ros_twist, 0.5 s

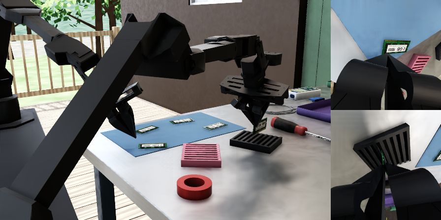R 623 -136 63, 35 21 -91, -41 91 6, 3. L 357 -9 36, 43 -23 -87, 77 -40 49, 0. Camera 101 -770 313, 40 88 -26, 91 -42 -2

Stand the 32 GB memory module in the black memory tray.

right_twist: {linear: {x: -0.006, y: -0.009, z: -0.022}, angular: {x: -0.09, y: -0.09, z: 0.15}}
right_gripper: {position: 0.000}
left_twist: {linear: {x: 0.000, y: 0.000, z: 0.000}, angular: {x: 0.00, y: 0.00, z: 0.00}}
left_gripper: {position: 0.000}
